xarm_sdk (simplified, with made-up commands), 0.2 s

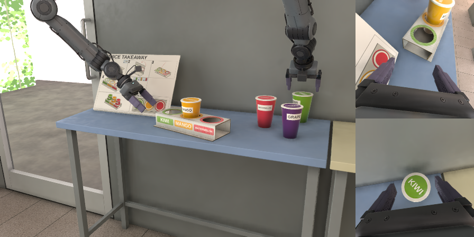R 530 -459 145, 57 21 -79, 34 -94 0, 94. L 127 24 69, 30 -68 -67, -91 -41 0, 94. Base. Camera -711 -1023 411, 67 69 -29, 71 -70 -3
right.set_servo_cartesian([530.5, -459.1, 144.9, 179.9, -37.5, 20.1])
right.set_gripper_position(850)
left.set_servo_cartesian([127.3, 23.5, 68.8, -179.9, -48.0, -66.0])
left.set_gripper_position(850)
base.move(0.0, 0.0, 0.0)

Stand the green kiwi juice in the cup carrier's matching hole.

right.set_servo_cartesian([532.9, -458.3, 134.4, 180.3, -37.1, 19.8])
left.set_servo_cartesian([127.3, 23.9, 68.6, -179.9, -48.0, -66.0])
base.move(-0.1, -0.1, 0.0)
